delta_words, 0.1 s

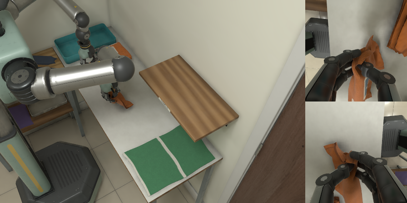R -213 1237 1013, 0 100 0, -85 0 -52, 3, tips 0 -12 145, 23 -4 144, 0 9 148, -23 0 146. L -359 1237 1255, 0 100 0, 84 0 54, 5, tips 0 10 145, 23 1 146, 0 -12 147, -23 -6 146. Base. Camera 2130, 1 78 62, 100 -1 0

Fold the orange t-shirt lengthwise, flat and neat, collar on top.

R left 3 up 28 near 3 tipnear 1 tipleft 1 close 3t500513494i500498499m500490496r500493497 L left 4 up 29 near 3 tipaway 0 close 5t500487494i500505498m500508497r500505498 B500500500
